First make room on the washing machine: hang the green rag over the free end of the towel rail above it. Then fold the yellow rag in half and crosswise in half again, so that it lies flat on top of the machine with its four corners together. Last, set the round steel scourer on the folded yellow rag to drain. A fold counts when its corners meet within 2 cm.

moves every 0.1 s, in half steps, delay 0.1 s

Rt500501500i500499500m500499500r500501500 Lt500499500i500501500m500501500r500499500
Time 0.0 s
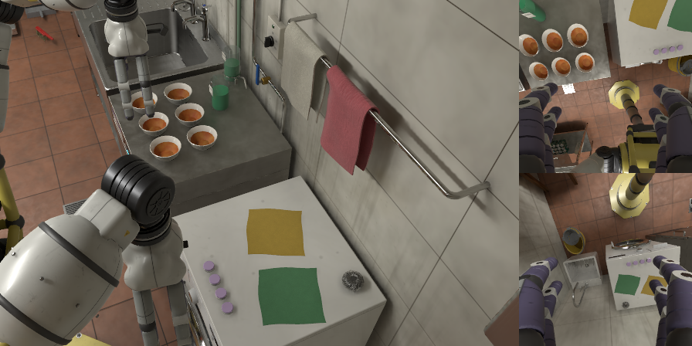C547 R461722367500600500475500597202t529383735i529616735m471616735r471384735e389678282 L417722540500600500525500403202t529617735i529383735m471383735r471617735e314678580

R514522513500510500500t500512500i500488500m500488500r500512500e524514502 Lt500488500i500512500m500512500r500488500
R535556534500526500500e560536506 Le507508509
R551582549500536500500t500510499i500489499m500489499r500511499e568538518 Lt500490500i500511500m500511500r500489500
R556590554500538502500t500506499i500490499m500490499r500510499e554524529 L504504503t500494500i500511500m500511500r500489500
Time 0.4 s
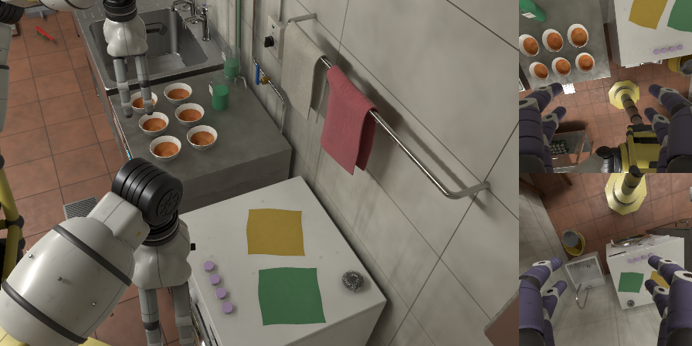C547 R467731373500600500492500600182t529396735i529603735m471603735r471397735e398683284 L417722540500600500525500403183t529604735i529396735m471396735r471604735e314679581

R549586555502538500500t500505500i500489500m500489500r500511500e554526531 Lt500495500i500511500m500511500r500489500
R550582553502538498500t500506500i500488500m500488500r500512500e554530527 Lt500495500i500511500m500511500r500489500
R552584549502538498500t500508500i500488500m500488500r500512500e546524530 Lt500493500i500511500m500511500r500489500
R552584551502538498500t500508500i500488500m500488500r500512500e536514537 Lt500492500i500511500m500511500r500489500
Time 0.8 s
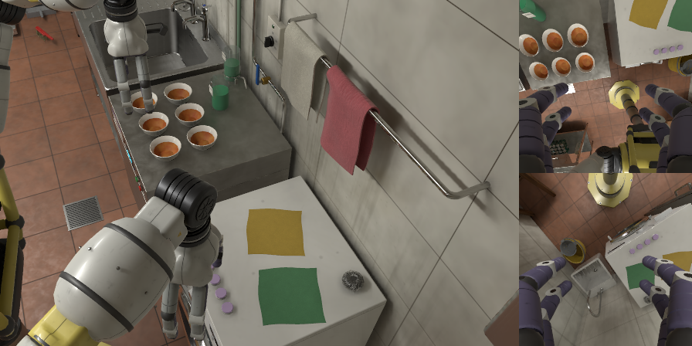C547 R477747383499600499517501598162t529403734i529590735m471591735r471409735e407687290 L417722540500600500525500403164t529598735i529408735m471408735r471592735e314679581

R550584553503538496500t500508500i500488500m500488500r500512500e547528534 Lt500492500i500511500m500511500r500489500
R550582553503536496500t500509500i500488500m500488500r500512500e552538531 Lt500491500i500511500m500511500r500489500
R554584550503536496500t500509500i500488500m500488500r500512500e545532536 L502500498t500491500i500511500m500511500r500489500
R554586552503538496500t500510500i500488500m500488500r500512500e542530542 Lt500491500i500511500m500511500r500489500
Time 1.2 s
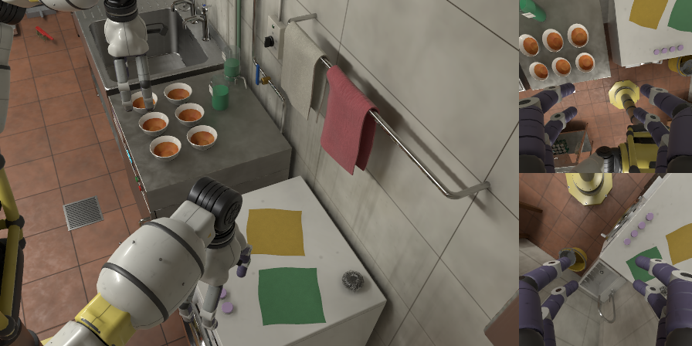C547 R487765394499600499545502589135t529415734i529575734m471575734r471425734e417692300 L417722540500600500525500403138t529586735i529423735m471423735r471578735e314679581

R550582553503538496500t500510500i500488500m500488500r500512500e549544537 Lt500491500i500512500m500512500r500488500
R552584553503538496500t500510500i500488500m500488500r500512500e548544541 Lt500490500i500512500m500512500r500488500
R554584550503536496500t500510500i500488500m500488500r500512500e539534547 Lt500490500i500512500m500512500r500488500
R550582551503536496500t500511500i500488500m500488500r500512500e536534549 Lt500491500i500512500m500512500r500488500
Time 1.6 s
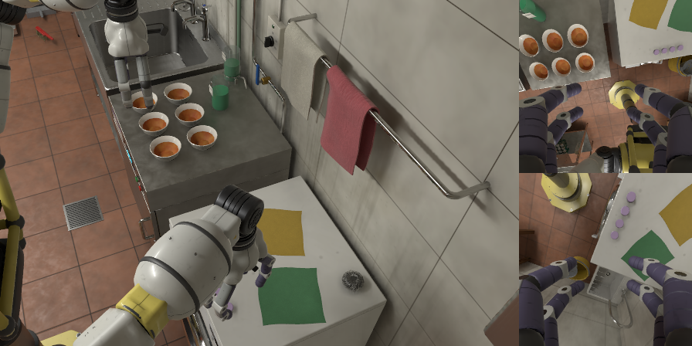C547 R499784405499600499569502572107t529428734i529560734m471560734r471440734e428700311 L417722539500600500525500403111t529574735i529437735m471437735r471563735e315679581

R550582551503538496500t500512500i500488500m500488500r500512500e544552542 Lt500489500i500512500m500512500r500488500
R552584551503538496500t500512500i500488500m500488500r500512500 Lt500489500i500512500m500512500r500488500
R554586552503538496500t500512500i500488500m500488500r500512500 Lt500488500i500512500m500512500r500488500
R552584553503538496500t500512500i500488500m500488500r500512500 Lt500488500i500513500m500513500r500487500
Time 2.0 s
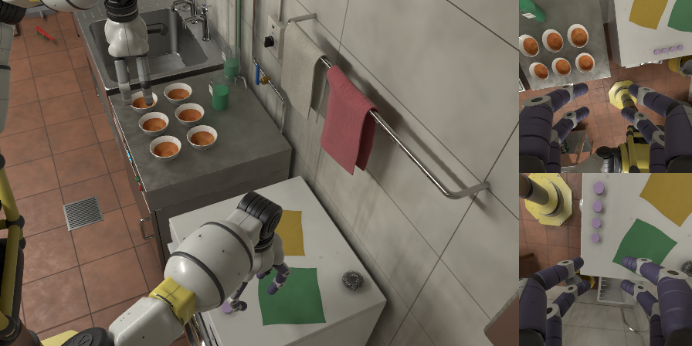C547 R511804418498600499588502547073t529445734i529544734m471544734r471456734e439713327 L417722539500600500525500403079t529558735i529454735m471454735r471546735e315679581

R552586553501538494500t500512500i500495500m500495500r500505500 Lt500488500i500513500m500513500r500487500
R554586554501538494500t500512500i500495500m500495500r500505500e531562558 Lt500487500i500506500m500506500r500494500
R552584551501538496500t500512500 Lt500487500i500505500m500505500r500495500
R552584551501538496500t500502500i500493499m500493499r500507499 Lt500487500r500497500
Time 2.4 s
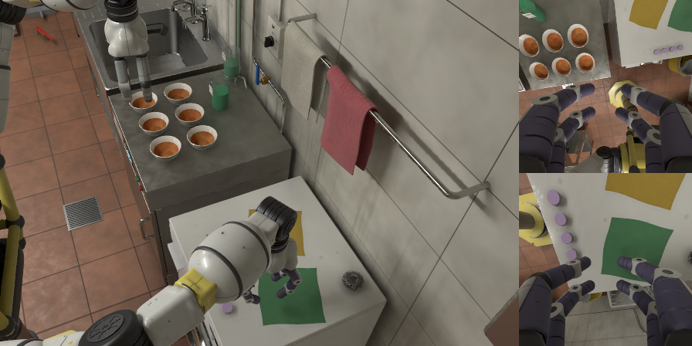C547 R521819428498600499597502523052t529459734i529537734m471537734r471463734e444723338 L417722540500600500525500403053t529543735i529464735m471464735r471536735e315679581

R540562539501528494500t500509497i500482495m500482495r500518495 Lt500494498i500512497m500512497r500488497
R519530519t500505499i500494499m500494499r500506499 Lt500496500i500501500m500501500r500499500
R506502503t500511498i500490497m500490497r500510497
Rt500497502i500511503m500511503r500489503 L496498497
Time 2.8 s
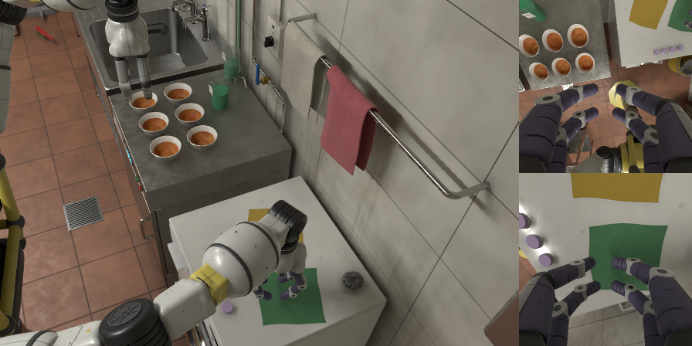C547 R527830434499600499600501507030t529469733i529525732m471525732r471475732e448734349 L417722540500600500525500403039t529533735i529469734m471469734r471531734e315679581

hold
hold
L500502500
R500500500
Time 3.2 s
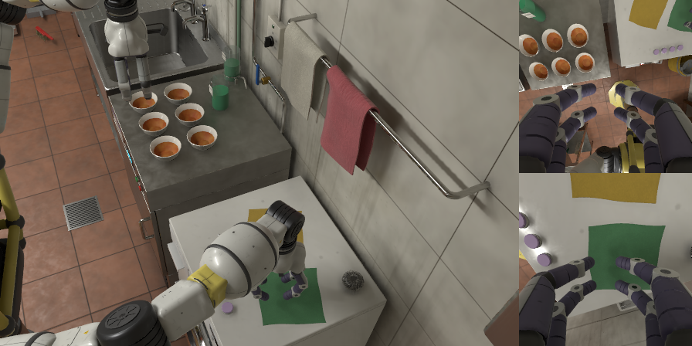C547 R527830434500600500600500507044t529465735i529534734m471534734r471466734e448733348 L417722540500600500525500403040t529533735i529467735m471467735r471533735e314679581

Re500490498 Le501494508
R500502500e502484498 Le500486510
Re502482498 Le498480512
Re504484499 Le496480513
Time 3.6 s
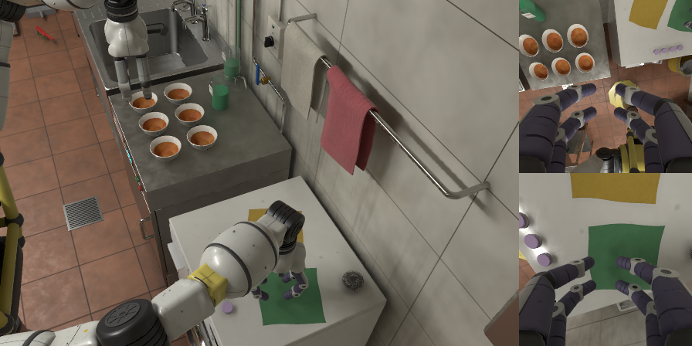C547 R527830434500600500600500507045t529465735i529535734m471535734r471465734e448731348 L417722539500600500525500403040t529533735i529467735m471467735r471533735e314676583

Re505480497 Le495476515
Re506478499 Le497474516
Re506476499 Le497472516
Re506476499 Le495470515
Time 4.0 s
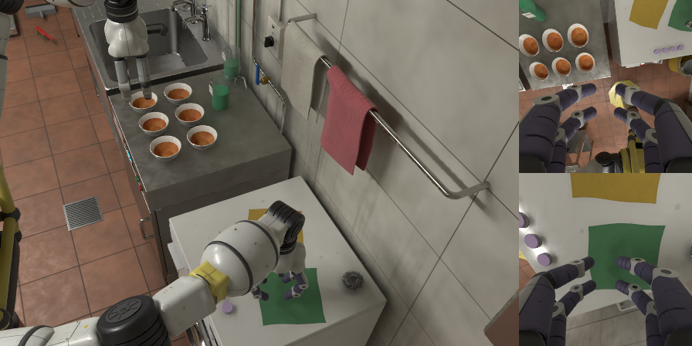C547 R527830434500600500600500507045t529465735i529535734m471535734r471465734e449726348 L417722539500600500525500403040t529533735i529467735m471467735r471533735e314671586

Re505476497 Le495470515
Re504478499 Le498474514
Re504480499 Le498476514
Re504482499 Le498478512
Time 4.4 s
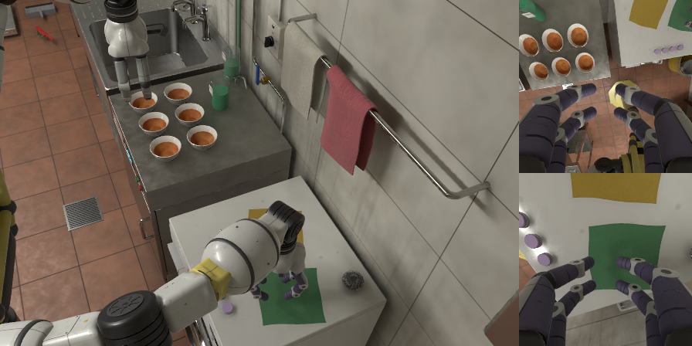C547 R527830434500600500600500507045t529465735i529535734m471535734r471465734e450723348 L417722539500600500525500403040t529533735i529467735m471467735r471533735e313666588

Re502484498 L500498500e499482508
R500498500e502488498 Le499488506
Re500492498
hold
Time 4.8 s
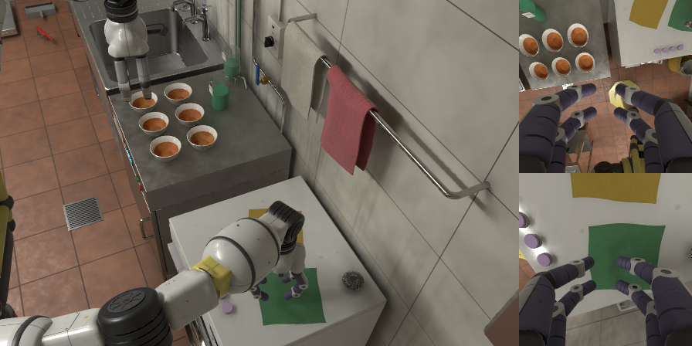C547 R527830434500600500600500507045t529465735i529535734m471535734r471465734e451719349 L417722539500600500525500403040t529533735i529467735m471467735r471533735e313662590

hold
hold
hold
R497532508500504500500
R493562515500506500500e511548504
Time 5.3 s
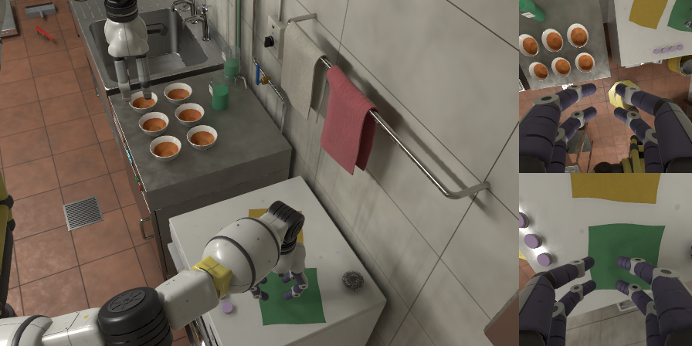C547 R527830434500600500600500507045t529464735i529535734m471535734r471465734e451719349 L417722539500600500525500403040t529533735i529467735m471467735r471533735e313661590

R494562513e512550500 L502500500
R501538504e505526497
R500522500
R498522500
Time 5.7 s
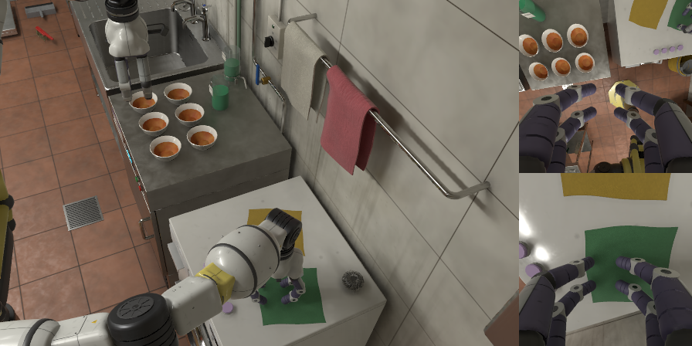C547 R526842436500600499600500504045t529464735i529535735m471535734r471465734e453728350 L417722539500600500525500403040t529533735i529467735m471467735r471533735e313661590

R500516500
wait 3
R500508498i500502501m500501501r500499501
R500506498t500505500i500497501m500496501r500504501
Ri500496500m500496500
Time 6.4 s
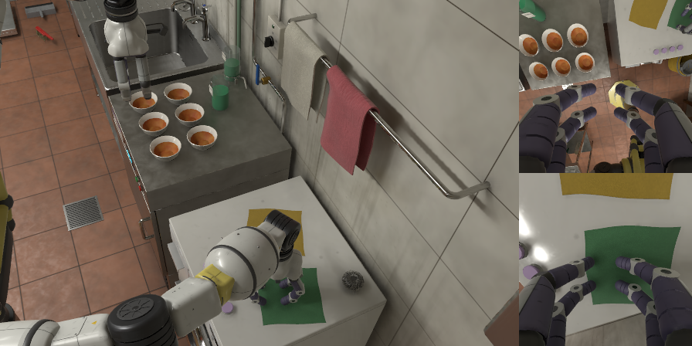C547 R526843436500600500600500504044t529465735i529534734m471534734r471465734e453728349 L417722540500600500525500403040t529533735i529467735m471467735r471533735e313661590

R500506500t500505500i500495500m500495500r500505500
Rt500505500i500495500m500494500r500505500
Rt500505500i500495500r500505500
Rt500505500i500495500m500495500r500505500
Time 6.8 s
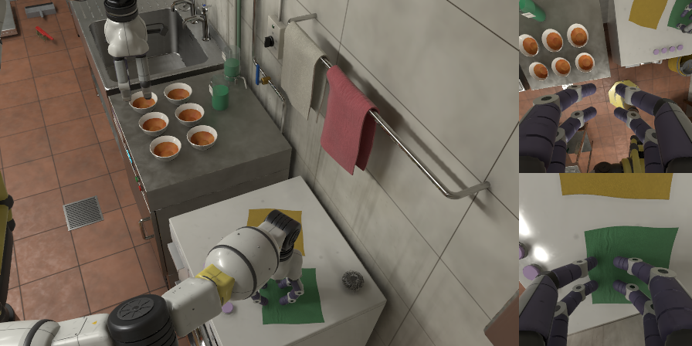C547 R526842436500600500600500504029t529473735i529528734m471528735r471472734e453728350 L417722539500600500525500403040t529533735i529467735m471467735r471533735e313661590

Rt500505500i500495500m500495500r500505500
Rt500505500i500496500m500495500r500504500
Rt500505500i500496500m500495500r500504500
Rt500505500i500496500m500495500r500504500
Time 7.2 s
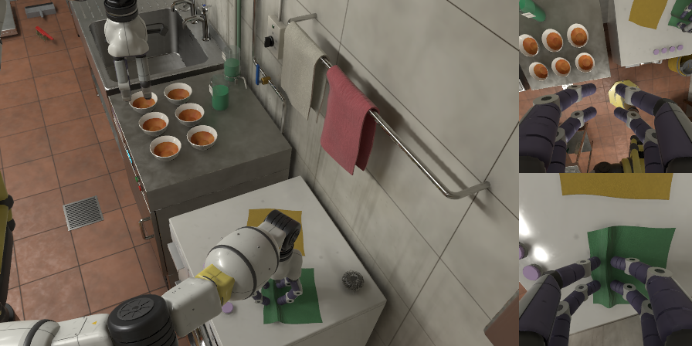C547 R526843436500600500600500504018t529479735i529523734m471522734r471477734e453728349 L417722539500600500525500403040t529533735i529467735m471467735r471533735e313661590

Rt500505500i500496500m500495500r500504500
Rt500505500i500496500m500495500r500504500
Rt500505500i500496500m500495500r500504500
Rt500505500i500496500m500496500r500504500
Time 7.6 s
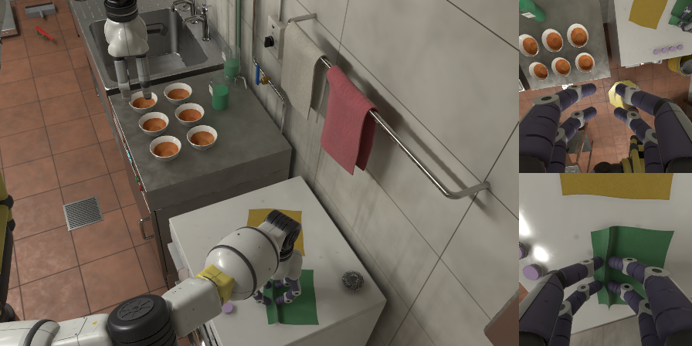C547 R526843436500600500600500504006t529486734i529518734m471516734r471481734e453728349 L417722539500600500525500403040t529533735i529467735m471467735r471533735e313661590

Rt500505500i500496500m500496500r500504500
Rt500505500i500496500m500496500r500498500
Rt500506499i500495500m500495500
Rt500501499i500499500m500495500
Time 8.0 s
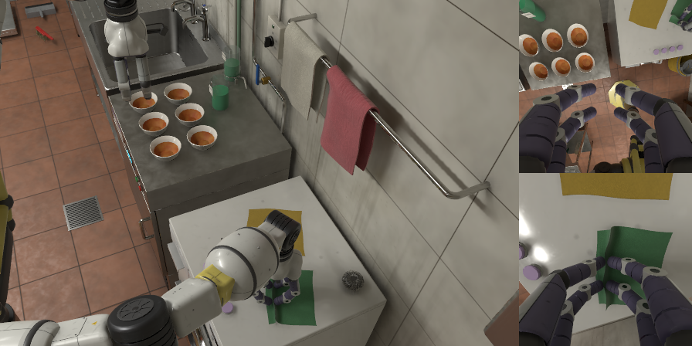C547 R526842436500600500600500504002t529489735i529516735m471511735r471482734e453728349 L417722539500600500525500403040t529533735i529467735m471467735r471533735e313661590

Rt500501499m500495500
Rt500502499i500498499m500499500
Rt500512495i500486494m500488494r500513495
Rt500521490i500472487m500475486r500527488
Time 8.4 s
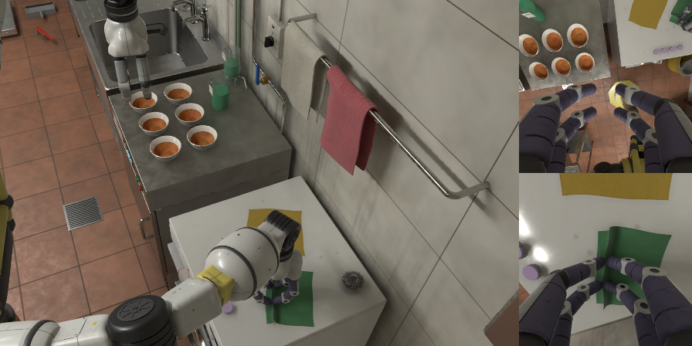C547 R526843436500600500600500504001t529490735i529516734m471508734r471482734e453728349 L417722539500600500525500403040t529533735i529467735m471467735r471533735e313661590

Rt500527486i500462481m500465480r500535483
hold
hold
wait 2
R516482499
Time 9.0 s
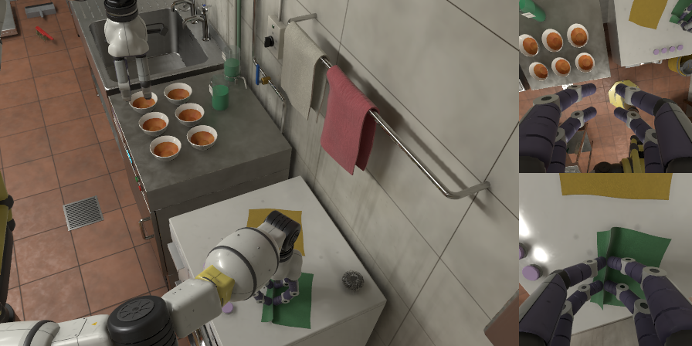C547 R526843436500600500600500504000t529491734i529516734m471507734r471483733e453728349 L417722539500600500525500403040t529533735i529467735m471467735r471533735e313661590

R533456499
R530426501e492480521
R516410503e488462512
R508396501501500492500e486436489
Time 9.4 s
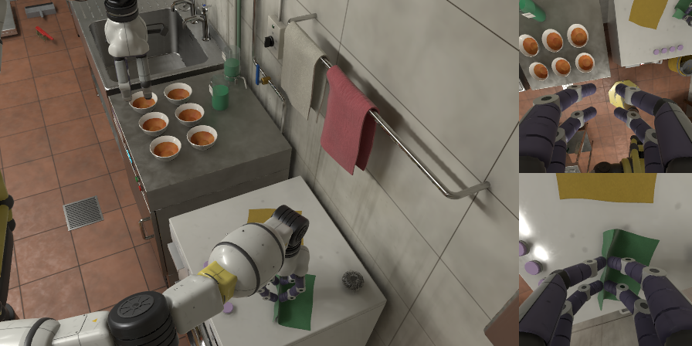C547 R531834436500600500600500504000t529491734i529515734m471507734r471483733e452727352 L417722539500600500525500403040t529533735i529467735m471467735r471533735e313661590

R506394499503498484500e482422464
R500390498504496474500e478410439
R496388497508494467500e470398424
R494386497510494465500e463398421
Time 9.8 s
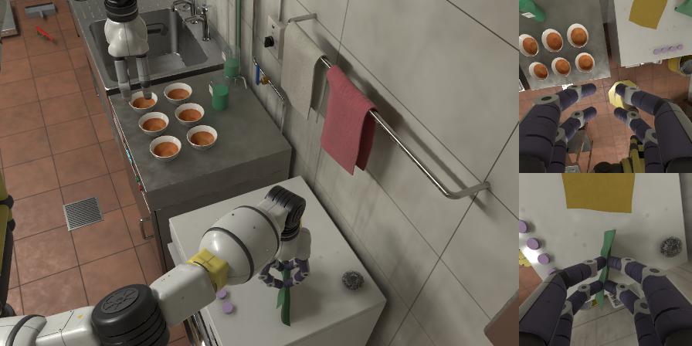C547 R533809437515599503599485506000t529491734i529515734m471507734r471483733e447705341 L417722540500600500525500403040t529533735i529467735m471467735r471533735e313661590

R494396497509494469500e461414431
R498436500507496481500
R500478500503498494500
hold
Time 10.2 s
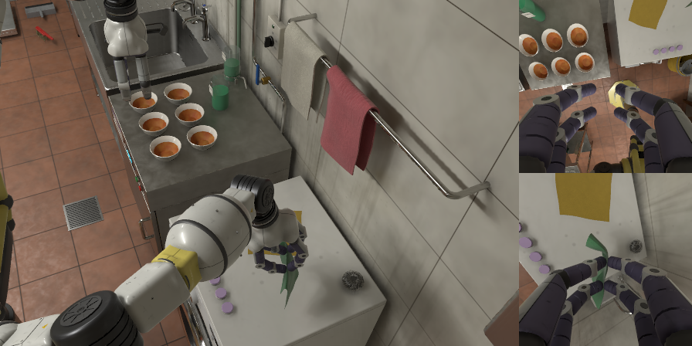C547 R533791436534594509593465508000t529491734i529515734m471507734r471483733e441693331 L417722539500600500525500403040t529533735i529467735m471467735r471533735e313661590

hold
hold
hold
hold
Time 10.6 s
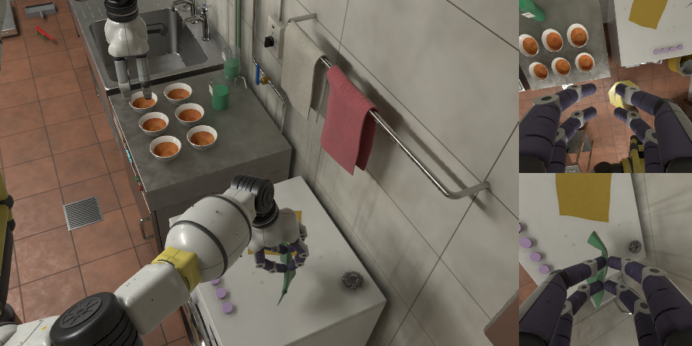C547 R533791436533594509594466508000t529491734i529515734m471507734r471483733e442694331 L417722539500600500525500403040t529533735i529467735m471467735r471533735e313661590

hold
hold
hold
hold
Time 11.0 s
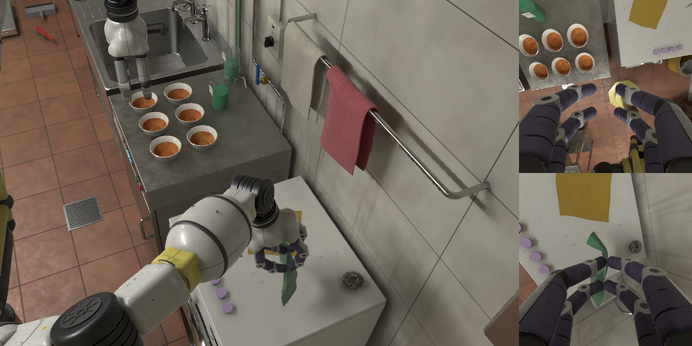C547 R533791436533594509594466508000t529491734i529515734m471507734r471483733e442694331 L417722539500600500525500403040t529533735i529467735m471467735r471533735e313661590

hold
hold
hold
hold
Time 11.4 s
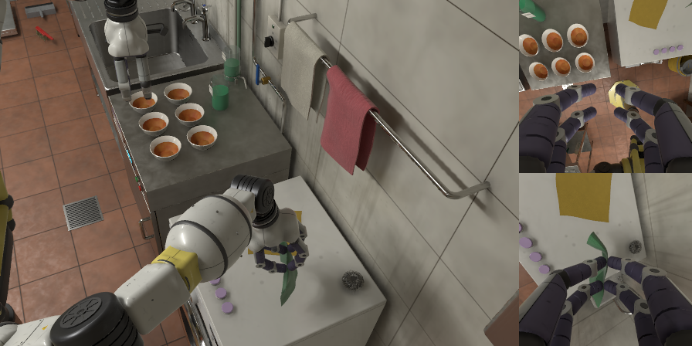C547 R533791436533594509594466508000t529491734i529515734m471507734r471483733e442694331 L417722539500600500525500403040t529533735i529467735m471467735r471533735e313661590

hold
hold
hold
hold
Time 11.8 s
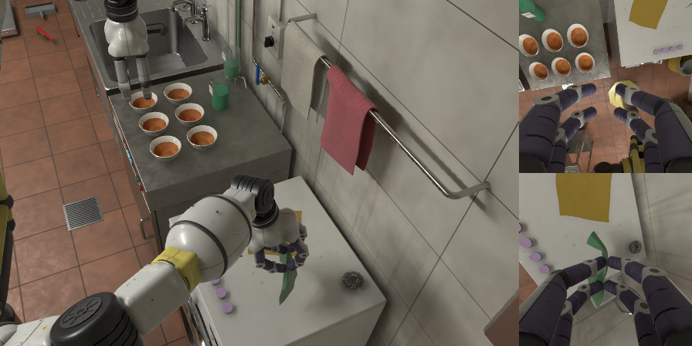C547 R533791436533594509594466508000t529491734i529515734m471507734r471483733e442694331 L417722539500600500525500403040t529533735i529467735m471467735r471533735e313661590

hold
hold
hold
hold
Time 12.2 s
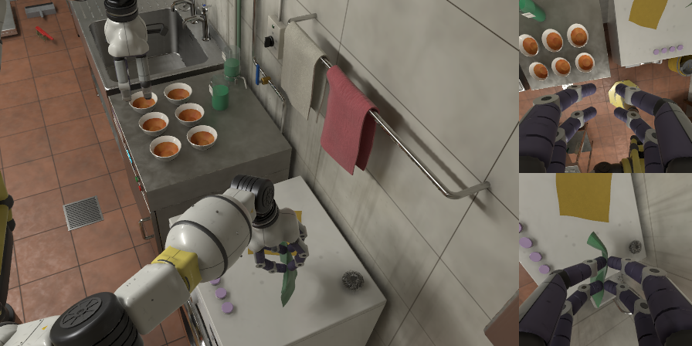C547 R533791436533594509594466508000t529491734i529515734m471507734r471483733e442694331 L417722539500600500525500403040t529533735i529467735m471467735r471533735e313661590

hold
hold
R509456497502498488500
R517412495506496475500e470450464
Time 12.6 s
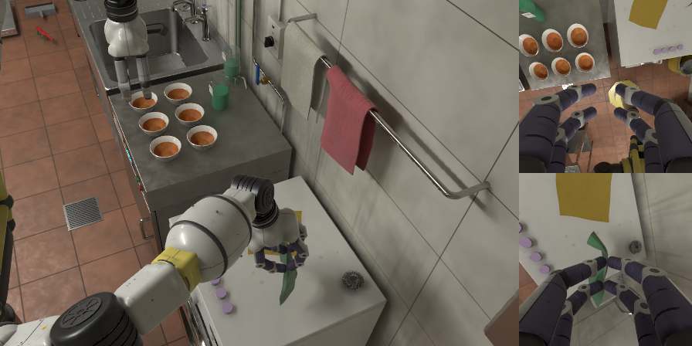C547 R533791436534594509594466508000t529491734i529515734m471507734r471483733e441692330 L417722539500600500525500403040t529533735i529467735m471467735r471533735e313661590

R517388493509494471500e463440457
R515392492507494471500e463446457
R519400493507496473500e464452461
R521400495507496473500e466458464
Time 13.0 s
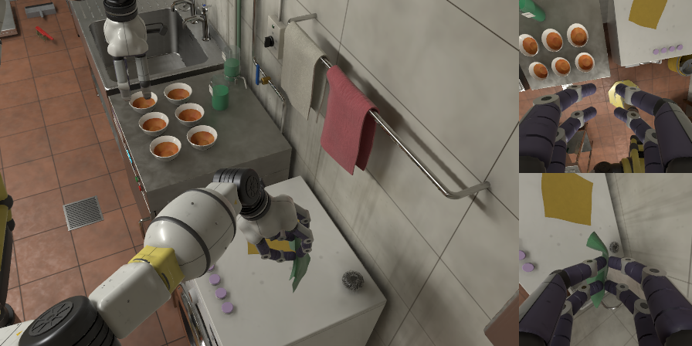C547 R538770435551585515585448509000t529491734i529515734m471507734r471483733e435683323 L417722539500600500525500403040t529533735i529467735m471467735r471533735e313661590

R519396493507494471500e466460464
R520396491507494471500e466464464
R519396493509494471500e467466466
R521396493509496471500e469470468
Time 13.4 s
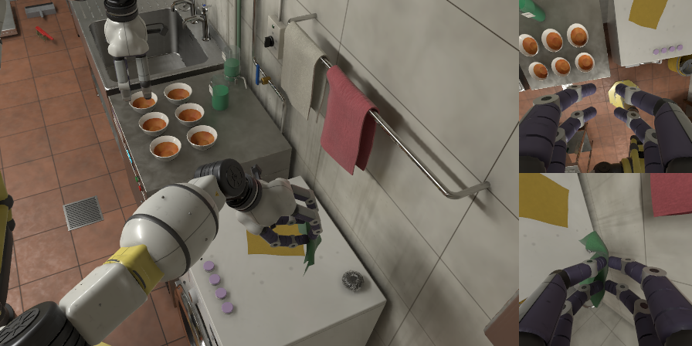C547 R543747434567572521572431509000t529491734i529515734m471507734r471483733e427674316 L417722539500600500525500403040t529533735i529467735m471467735r471533735e313661590

R521398493507496471500e482490462
R519398495507494469500e495508457
R524396492507494469500i500463481e493504460
R524398492509494471500e487494469
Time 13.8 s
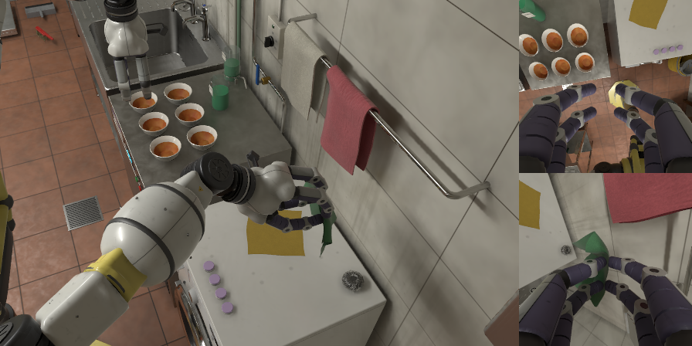C547 R548721433581552528553415507000t529491734i529515734m471507734r471483733e422671306 L417722539500600500525500403040t529533735i529467735m471467735r471533735e313661590

R521398495509494469500e484492473
R521398495507496469500e488496478
R523400494507496469500e493500479
R525398494509494469500e496504477
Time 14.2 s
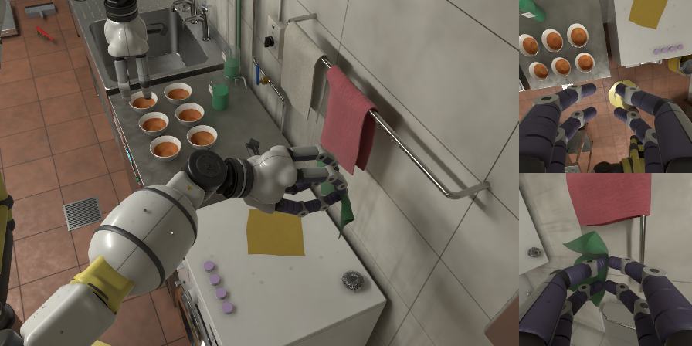C547 R554698432588533533533406504000t529491734i529515734m471507734r471483733e420670302 L417722539500600500525500403040t529533735i529467735m471467735r471533735e313661590

R524398492509494469500e500508478
R524398492507496469500e505514481
R525398494508496467500e511518484
R527402494510494467500e516524487
